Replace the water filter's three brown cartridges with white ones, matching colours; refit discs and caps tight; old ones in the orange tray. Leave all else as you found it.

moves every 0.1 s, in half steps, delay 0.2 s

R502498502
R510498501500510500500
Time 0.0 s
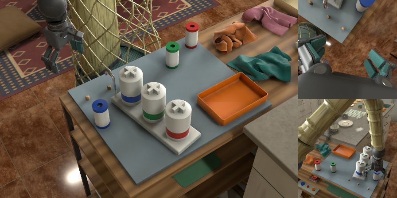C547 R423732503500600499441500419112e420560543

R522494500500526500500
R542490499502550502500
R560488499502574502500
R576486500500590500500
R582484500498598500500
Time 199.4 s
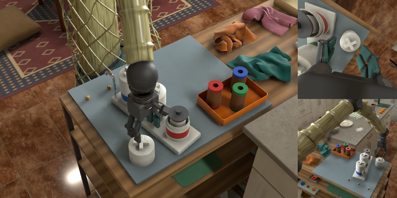C547 R489748441500600501429500430070e472608526

R502508502
hold
hold
hold
hold
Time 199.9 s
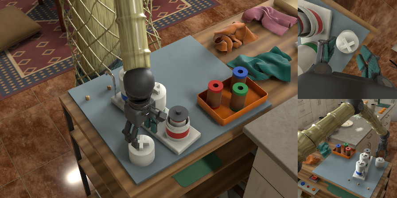C547 R488752439500600500429500430070e472611525

R500510502500502500494
R498522502500504500490e510520499
R498536502
R500540500
R500534500
R500520502
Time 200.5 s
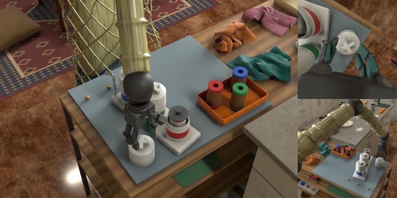C547 R488757440500600500428500431060e473617524

R500506502
R500500502
hold
R500498502500502500473
hold
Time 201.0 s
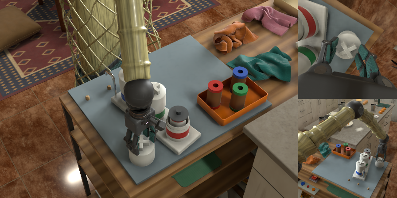C547 R488762439500600500428500431060e473619524

hold
hold
hold
hold
R500484500500492500500
R500464502500482500500
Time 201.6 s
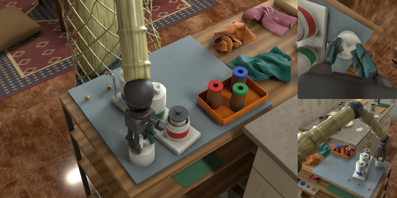C547 R488762440500600500427500432044e473619524

R504442504500454500500
R506426506500428500500
R511416507500412500500
R517416511500406500500
R525418516502404500500
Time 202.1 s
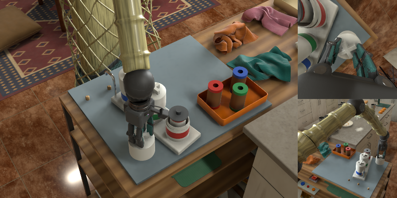C547 R488751440500600500453500412044e468610524

R532420523502402500500
R546428530502400498500e469448514
R553440536500400498500e477458512
R563454543500402500500e481470509
R567466545500404500500e486480505
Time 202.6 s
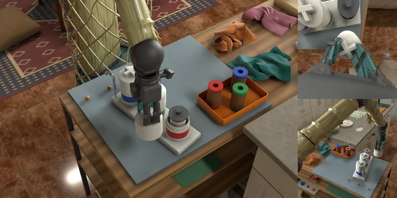C547 R496730444500600500541500409044e457593527

R569476546502406500500
R567482543502410500500
R553494536500426498500
R538504527500448498500
R521512516500466498500
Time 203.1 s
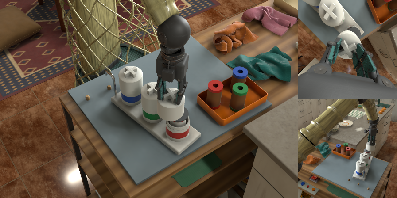C547 R513721456499600500597501475044e455588529

R508514507500478500500
R502516502
R500512502
hold
R500498502
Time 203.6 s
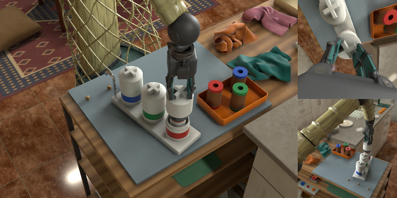C547 R518725460500600500600500505044e454591527

hold
hold
R500512500
R500528500
R500542502
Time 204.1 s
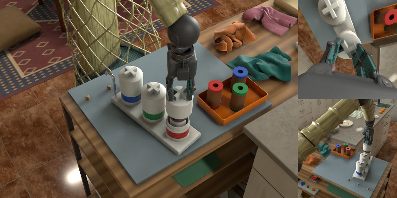C547 R518725460500600500600500505044e454591527

R500546502
R500540502
R500528502
R500518502
R500516502
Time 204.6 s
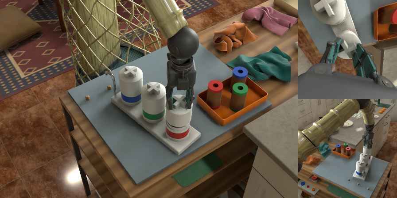C547 R518737459500600500600500505044e457598524

hold
R502504500500508498500
R502504502500548500500
R502504502500594500500
R504504502500616500500
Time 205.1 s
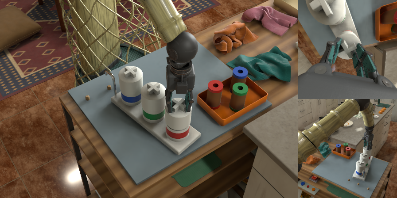C547 R518739460500600500600500499044e459599525

R502504502500620500500e566488529
R502504502500620500500
R502504502500620502500
R502502502500622502500
R502502502500622502500
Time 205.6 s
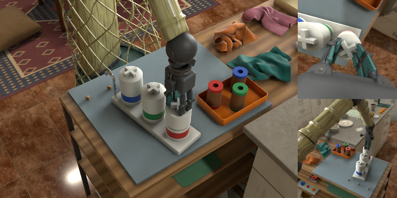C547 R518739460501600500557500418044e472596531

R502502502500622504500
R502502502500620504500
R502500502500620504500
R502500502502620504500e571520538
R502500502502620504500
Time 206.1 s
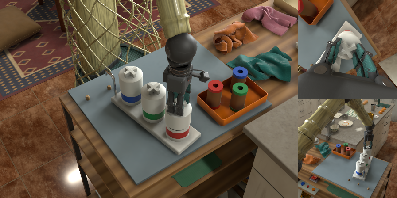C547 R518739460501600500451500413044e487596538

R502500502502620502500
R502500502502620502500
R500500502502620502500e561534535
R502500500502620502500
R502500500502620502500
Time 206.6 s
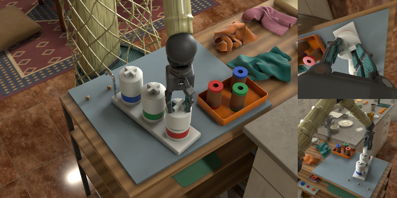C547 R518739460501600499400501506044e502600547

R502500500502618502500
R500500500502612502500
R500500500502596502500e536536523
R500500500502576502516
R502500500502546500500
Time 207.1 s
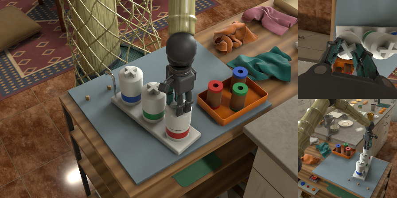C547 R518740460501600499460501592044e515609555

R500500500502518500500
hold
R498498502502496502500
R500498502500474500500
R502498502500448500500
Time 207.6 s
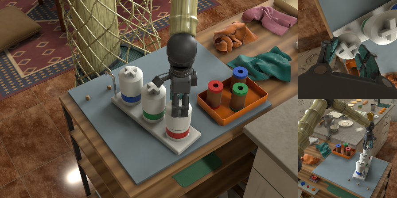C547 R518740460500600500497500600060e519613558

R500496502500420500500e477480482
R500498500500398500500
R500498500500386500500
R500498502502384500500e460472473
R500498502502384498500
